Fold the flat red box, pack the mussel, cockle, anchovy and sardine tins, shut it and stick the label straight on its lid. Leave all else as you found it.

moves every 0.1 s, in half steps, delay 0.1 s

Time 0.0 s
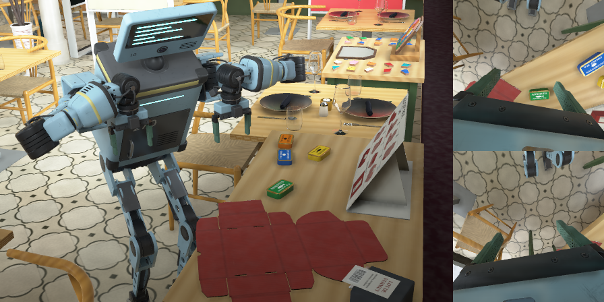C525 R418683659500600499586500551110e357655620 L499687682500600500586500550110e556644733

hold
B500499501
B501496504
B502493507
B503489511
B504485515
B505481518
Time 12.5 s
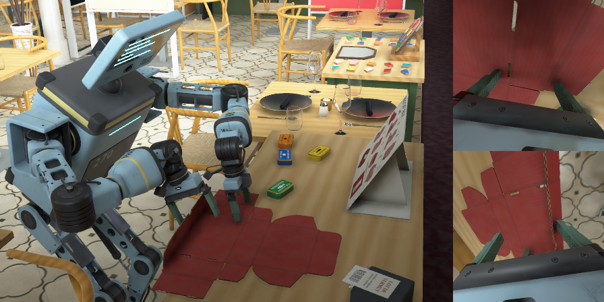C525 R476708587538592487413540530110e404665536 L505728629518598494531500595110e503662708

R539550486500500506500
R526548491500500506500
R518550491
R516548491500502498500
hold
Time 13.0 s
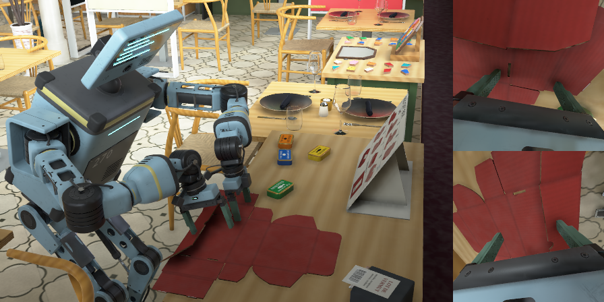C525 R483715584531595490410532530110e409668540 L505728629518598493532501595110e503662708

hold
hold
hold
hold
hold
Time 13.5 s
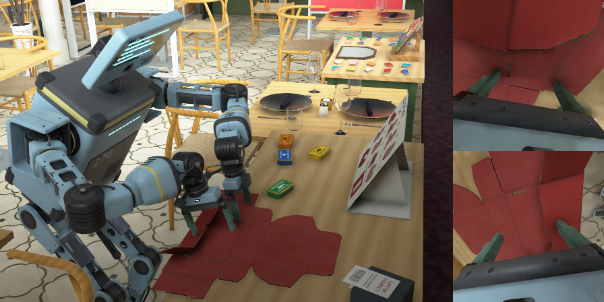C525 R484716584529595491410531531109e409669540 L505728629518598493532500595110e503662708

R492510494498500496480
R472488493500498500460
R444464493502498506460
R420448496506498510460e450470470
R404448499509498514460e440468467
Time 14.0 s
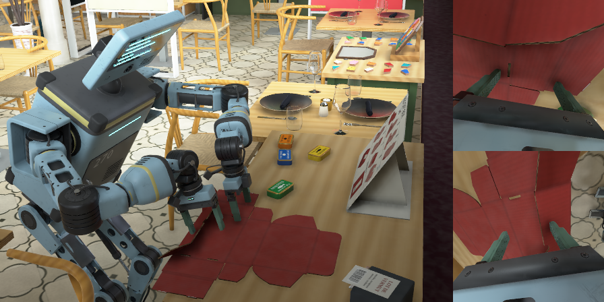C525 R477713583527596492409528530077e405667537 L505728629518598494532500595110e503662708

R396458499511498515460e434474469
R393468489513498517466
R393478475513498519496
R400504467513500517500
R414532464511500515500
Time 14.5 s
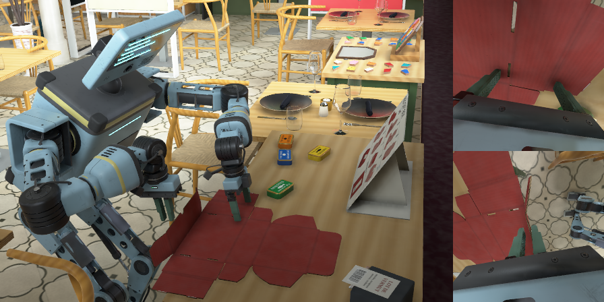C525 R449702581513599502406512531021e385661529 L505728629518598494532500595110e503662708

R445570477
R478594493502498502500
R492586500
R498564496500500498514
R511536471495500488500e474502499
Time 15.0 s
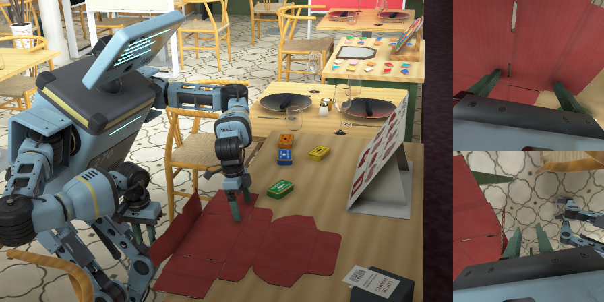C525 R436720576507599507405505530029e370668527 L505728629518598494532500595110e503662708

R522518449493500480521
R527508447495500482500
R532506458495500488512
R541504480498500496500
R548502502500500502500
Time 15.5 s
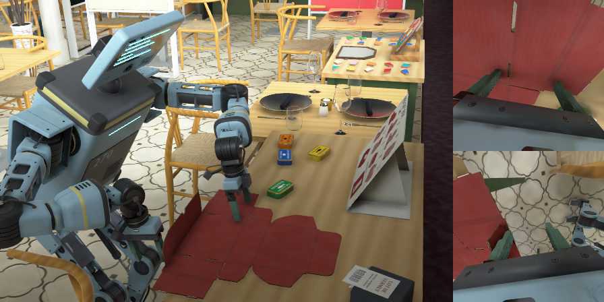C525 R441726565520598503406518530069e363668527 L505728629518598494532500595110e503662708

R551496520505500512500
R552490532507500520491
R548484544505500522500
R541480552505500520482e589494520
R535476552505500512500
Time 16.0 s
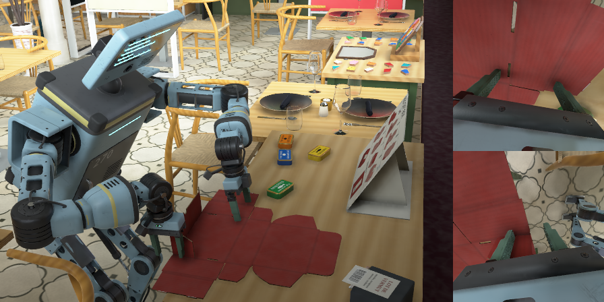C525 R454724571508599507405505531060e383671529 L505728629518598494532500595110e503662708

R526478549502500504484
R518480541
R509482530500500500468
R495488518500500504500
R487494511502500506500
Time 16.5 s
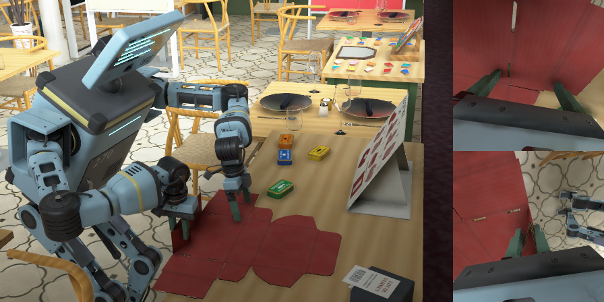C525 R460718583502600508405500531017e397669533 L505728629518598494532500595110e503662708

R490498506
hold
hold
hold
R506476496502498500531
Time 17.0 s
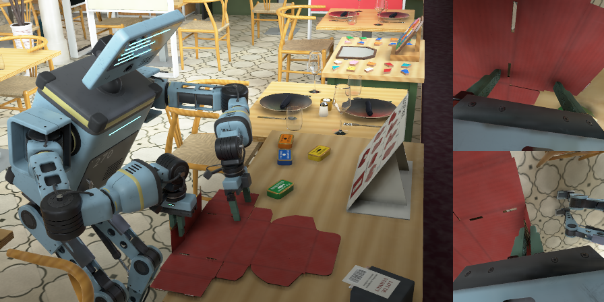C525 R458717584501600508405498532009e397669533 L505728629517598493533501594110e503662709

R512452491502500496540
R509434478500512496540
R496438464500528502540 L496524504500498502500
R485460447500546504535e463472484 L496504502488494505500
R475486433498562504500 L498480498470490509500
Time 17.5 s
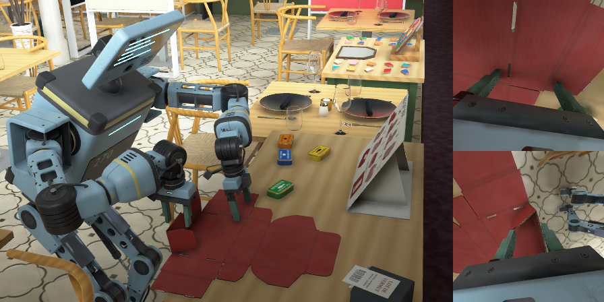C525 R459704580503600507409500542059e395663532 L505728629518598493533501594110e503662709

R471498429498568504500 L512452493451484512500e508500588
R471500429498568504500 L532430490437480513500
R473506433498568504500 L562438493431478513500
R475516441496568504500 L590458498431478513500
R482536459496568504500e470504495 L604468501431478513500
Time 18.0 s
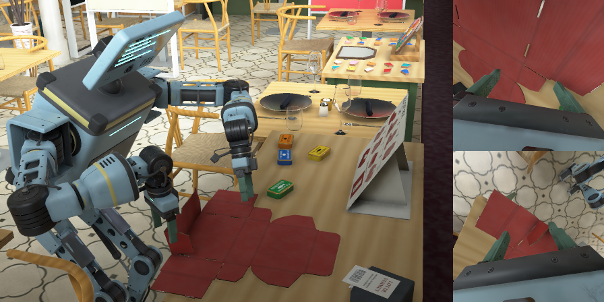C525 R451703561503600504451498587080e380661528 L512715627512587452517546587110e503665731

R489556477498566504500e484510499 L606470501431480513500
R493570488498566504500 L604470501431480513500
R498574494498566504500 L596476499434480511500
R498562498498554502500 L563502485456486506500
R498546498498538502500 L529526471478494501500
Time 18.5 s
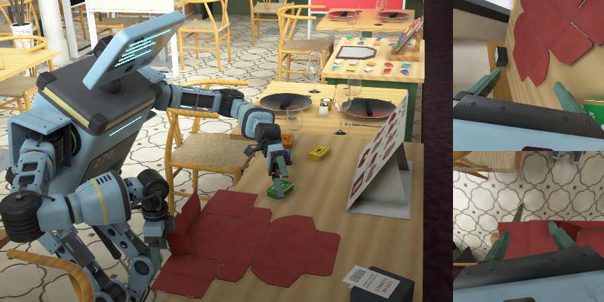C525 R448718555501600501514499599080e376666527 L539707627517543411494590543110e498680746

R498534498498520502500 L507522474492498498500
R500528500500506500500
R500522502
R500516500
R500512500
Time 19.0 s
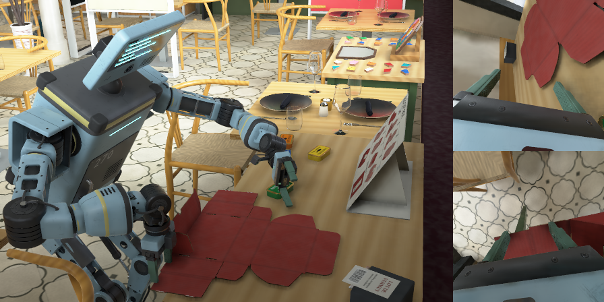C525 R448727554500600500532500595080e376669528 L543710623519534408493594534110e497686742

hold
hold
hold
L504502460e508496464
L508502420e514498423
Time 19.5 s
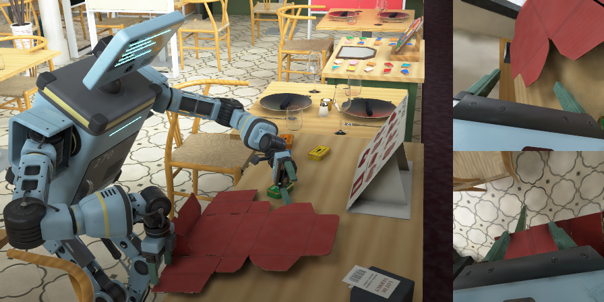C525 R448729554500600500531500595080e376670528 L543710623519534408493594534110e497686742

L509502401e511500405
R500500498 L510504411e506502410
R508478494 L505500446e501500444
R523456487 Le501500482
R561458479498500494500
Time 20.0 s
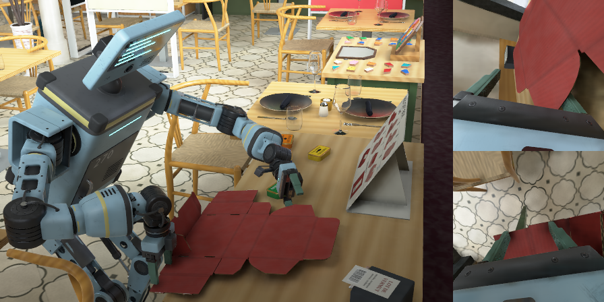C525 R449727554500600500531500595080e376669528 L545711602519535408493594534110e499686721

R597474471496500490500e567492513
R611490487495500486500e579498520
R605500515495500484500e575504524 L500502498
R581506562495500484500e565508525
R555512591493500486500
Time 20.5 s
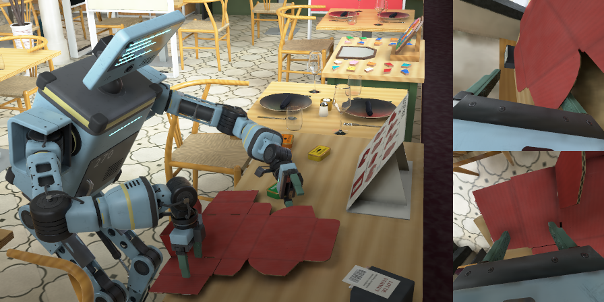C525 R473721551509600497531499595080e393668532 L545711602519535408493594534110e499686721

R532528577496498490500
R514540539 L498496500498502496500
R503532514 L486486501487512481500e482542509
L474472501478520465500e462582508
R498512504500500500500 L470466505474524457500e450596494
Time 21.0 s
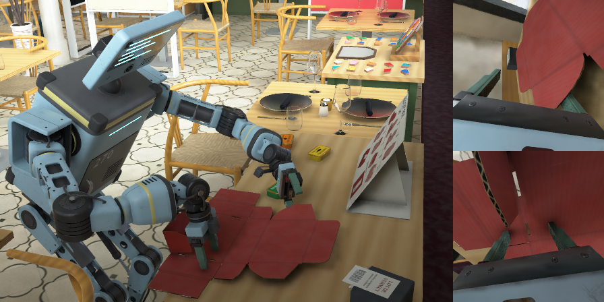C525 R481726566517598495531500595079e402672536 L544709602518530406500595530110e498690722

L470464507474528455480e447588477
L470464509476538455500e454564454
L470464509478546455500e473530443
L468462510484550453478e502488450
L462458510493554444500
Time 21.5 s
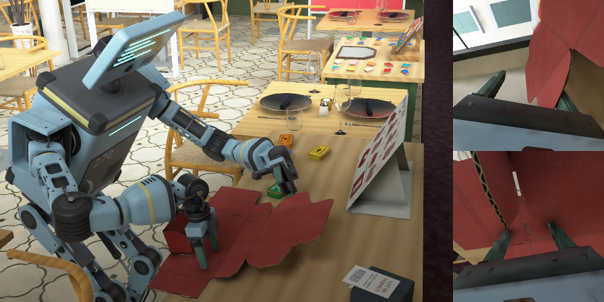C525 R481726566518598495532499595079e402672536 L536700605494504400545589501090e486709714

L458452508501554440472
L458454508509546439500
L458458506515538439476
L456460506521528441500
L452464504523520443484
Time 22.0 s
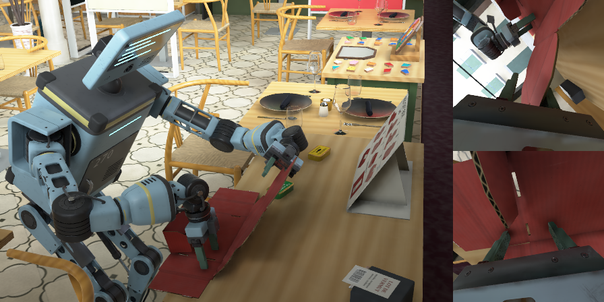C525 R481726566517598495531499595080e402672536 L525688608457523413580554474034e494693707

L448466501521516445500
L446472497518510449495
L441478491514506455500
L447486489510504465500
L459492486505502476500
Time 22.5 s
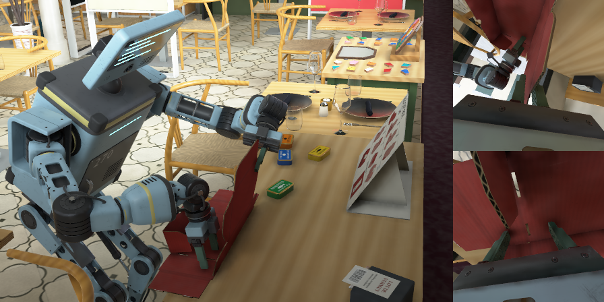C525 R481726566517598495531500595080e402672536 L510680608468558426594514470014e499684710

L479498489503502486486
L496500494502502492500
L504500496e502492502
hold
hold
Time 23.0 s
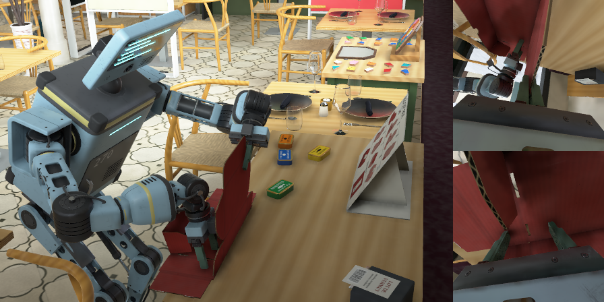C525 R481726566517598495531499595079e402672536 L505679606475565428595501469003e500681710

hold
R494490490500500498530 L494506500498500498500
R487468477500500492500 L488510501498500496500
R480450453499502486500 L490510502
R473450429499502482500
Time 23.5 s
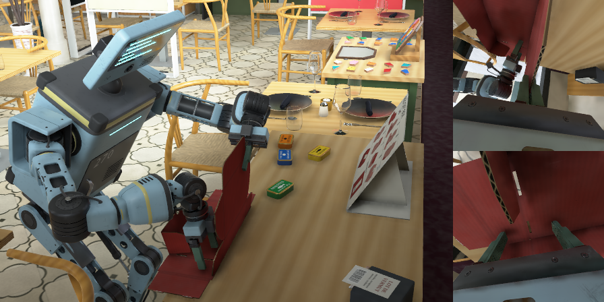C525 R480723564520598495531499595100e399671535 L504679606476564427595500469002e500682711

R471468407499502480500
R475490397501500482500e415488476
R477498393501500482500
R483498397499500482500
R522502413499502488500
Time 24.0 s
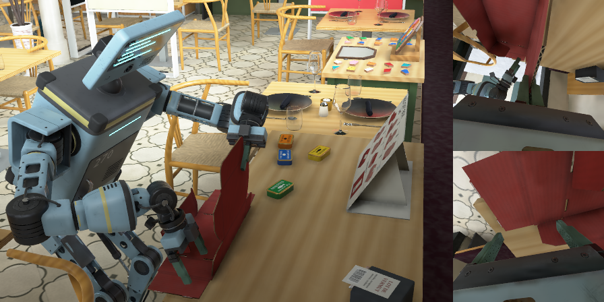C525 R472716539537593495531493595109e377667528 L503679606477564427595499469002e500682711

R565506439500502494500
R582510488500500498500
R570512531e565506515
R520510541e520500505
R470504534e470498493
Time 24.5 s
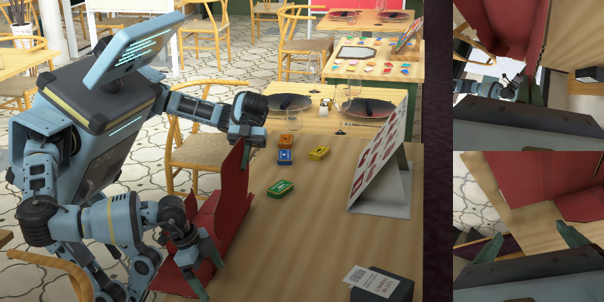C525 R486717529542591495531491595109e386669530 L503679606477564427595499469002e500682711

R445506529502500498500e447498489
R446508533504500498500
R450512540506500500500
R458514552508498498500
R473514559510498498500
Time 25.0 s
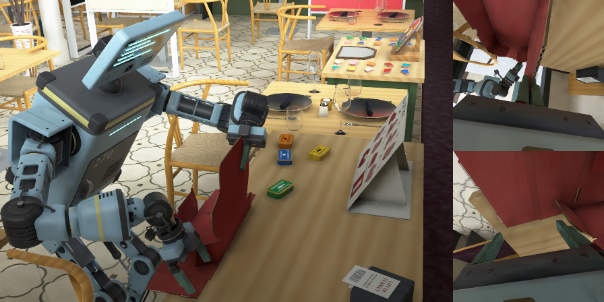C525 R474719539544590497531488594109e374669528 L503679606476564427595499468002e500682711

R485512565510500498500
R503506566
R519502561
R535500554e550506508
R542500548e557504509
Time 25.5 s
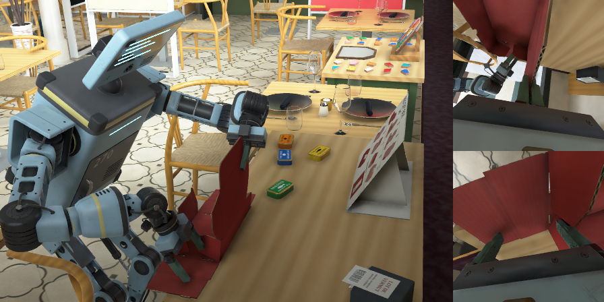C525 R472721555545589501531483593109e375672528 L503679606476564427595499468002e500682711

R544500534
R541500520
R534500506
R524496501500500500461
R506476504500498504500
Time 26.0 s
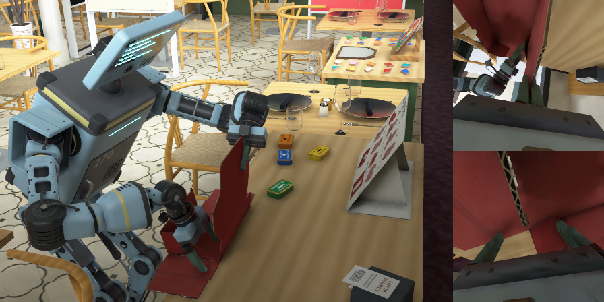C525 R483721563545589502531483594109e388673531 L503679606476564427595499469002e500682711

R490450508502498506460
R472426505508498510460
R452416492515496513460
R434438463525494513460
R421472436534492508460e405484481
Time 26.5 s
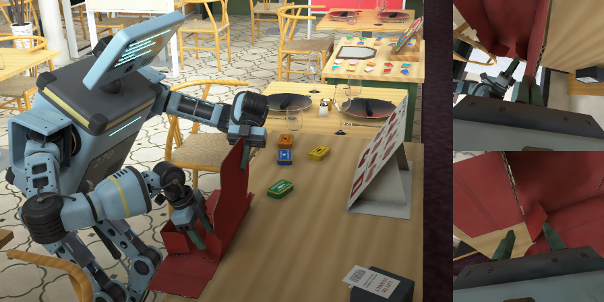C525 R477706564538592508530479593051e386667530 L503679606476564427595499469002e500682711

R416496420538492508464e401494487
R420508420538492506500e416498494
R428530423536490506500
R434548423536490506500
R438560425536492508500
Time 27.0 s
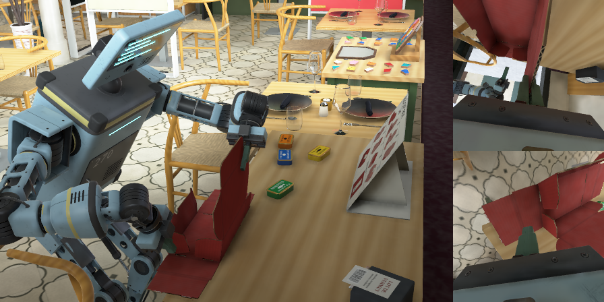C525 R456705544530586542524451584000e363666527 L503679606476564427595499469002e500682711

R444560429534492506500
R455550442526492505500
R468536460518494503500
R483518479510498504500
R496506494502500502500
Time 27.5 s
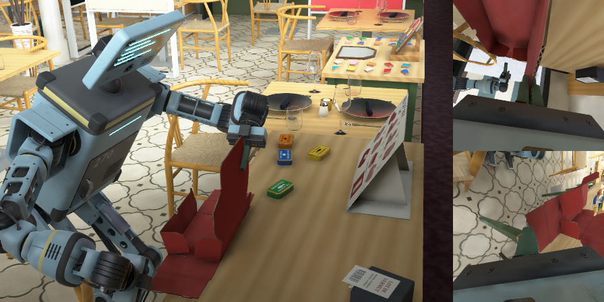C525 R442719527523571567521430568000e363672528 L503679606476564427595499469002e500682711

hold
hold
hold
hold
R500500498
hold
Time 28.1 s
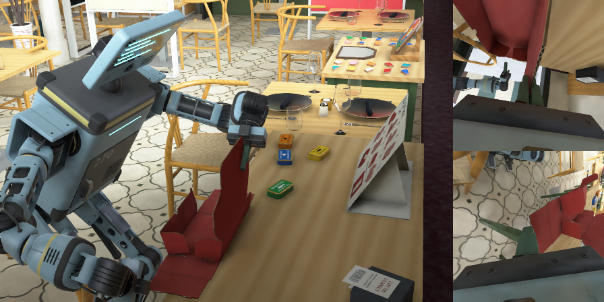C525 R442720527522571567522429567000e363673528 L503679606476564427595499469002e500682711

R502500498
hold
hold
hold
R498530510
R499556522500498500500
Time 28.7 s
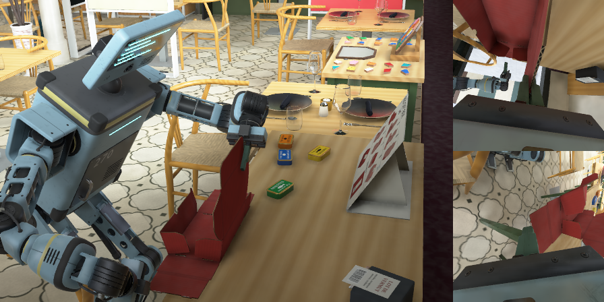C525 R442720526522571567522429567000e364673528 L503679606476564427595499469002e500682711

R506564538e502514502
R514550547
R514504535
R507456518
R509422514492502500500
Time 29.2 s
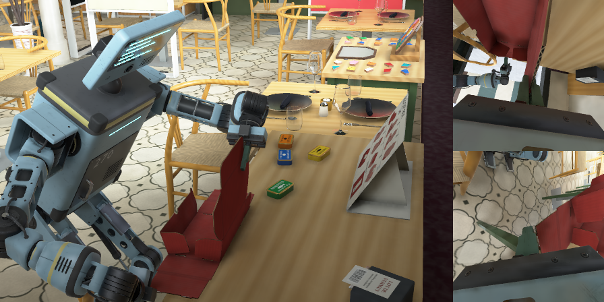C525 R444731535521571567522429567000e363675528 L503679606476564427595499469002e500682711

R515412523486506503522
R522414531484524507500
R526420539484542509540
R529432551483552511531
R531444557483556511538
